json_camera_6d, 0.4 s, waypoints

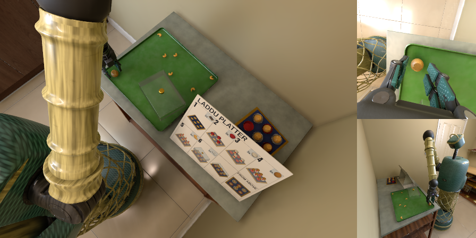R -322 -241 959, -5 27 96, 79 -57 20, 48. Base. Camera 930, 4 -28 -96
{"arm": {"position": [-0.322, -0.241, 0.959], "rotation": [-0.607, -0.771, 0.191, 0.793, -0.575, 0.201], "gripper": 0.048}, "base": [0.000, 0.000, 0.000]}

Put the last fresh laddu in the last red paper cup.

{"arm": {"position": [-0.324, -0.235, 0.989], "rotation": [-0.607, -0.771, 0.190, 0.793, -0.575, 0.201], "gripper": 0.048}, "base": [0.000, 0.000, 0.000]}
